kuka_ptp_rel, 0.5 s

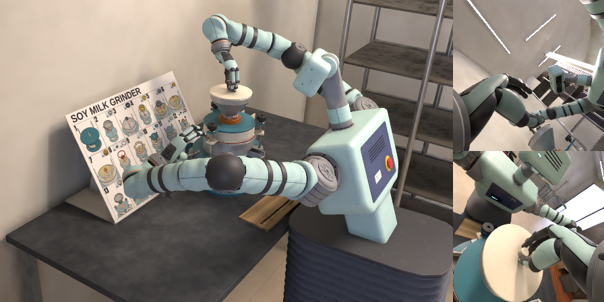R joints 141 36 -87 48 -76 142 35, 530 -9 358, -4 5 -100, -84 55 6, 12, tips 14 29 103, 20 56 106, 4 52 105. L joints -32 122 30 89 -14 149 -1, 429 318 318, -23 -96 -16, 18 11 -98, 47, tips 13 -9 104, 18 -68 105, 4 -69 105. Torso joints 74. Base. Camera -294 1413 978, 44 -77 -46, -85 -52 5

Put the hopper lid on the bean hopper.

R: PTP_REL {A1 0.84, A2 -0.52, A3 -0.68, A4 -1.62, A5 -0.74, A6 1.98, A7 -1.48}
R: GRIP(25.2)
R: SET_thumb({thumb_x -0.6, thumb_y -9.9, thumb_z 1.4})
R: SET_index({index_x 0.1, index_y 6.2, index_z 0.1})
R: SET_middle({middle_x 0.5, middle_y 8.1, middle_z 0.2})
L: GRIP(47.0)
